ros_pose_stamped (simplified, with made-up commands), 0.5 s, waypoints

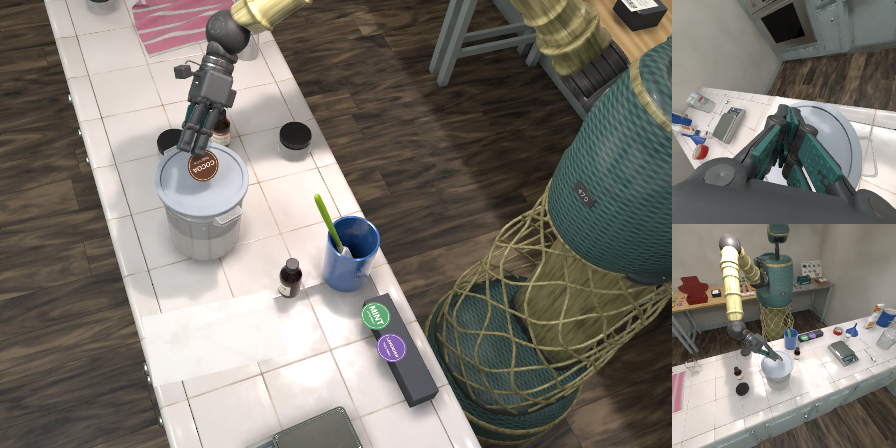R 940 -357 298, 55 61 -57, 12 -74 -67, 0. Camera 1169 494 1359, -33 -46 -83, -90 42 12
pose: {position: {x: 0.9398, y: -0.3572, z: 0.2976}, orientation: {x: -0.886, y: 0.048, z: -0.288, w: 0.360}}
gripper: {position: 0.0000}

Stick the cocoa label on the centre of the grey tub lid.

pose: {position: {x: 0.9410, y: -0.3536, z: 0.2770}, orientation: {x: -0.893, y: 0.040, z: -0.291, w: 0.341}}
gripper: {position: 0.0003}
